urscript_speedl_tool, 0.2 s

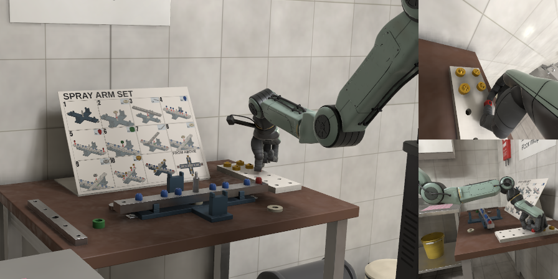R 173 470 1916, -1 100 0, 24 0 97, 3, tips 22 39 128, 24 71 130, 8 53 85, -13 49 76. Base. Camera 487, 1 19 98, 100 -3 0

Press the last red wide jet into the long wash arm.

speedl(in_tool([0.000, 0.000, 0.000, 0.00, 0.00, 0.00]), a=5)
rq_move(255)
set_thumb([0.001, 0.010, -0.001])
set_index([0.005, -0.012, 0.000])
set_middle([0.000, 0.000, -0.009])
set_ring([0.000, 0.000, -0.008])
set_base([0.000, 0.000, 0.00])
